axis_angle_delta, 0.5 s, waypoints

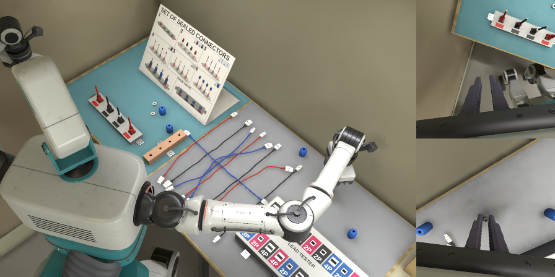R 375 -661 35, 0 0 -100, -94 -34 0, 14. L 371 315 208, 0 0 -100, -10 -100 0, 20. Base. Camera -412 -464 1278, 57 15 -81, 26 -97 0

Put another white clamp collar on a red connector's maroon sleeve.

right position: 0.5 7.5 8.2; rotation: -0.48 0.88 0.02 0.5; gripper: 1.0
left position: 0.0 0.0 0.0
base: 0.0 0.0 0.0
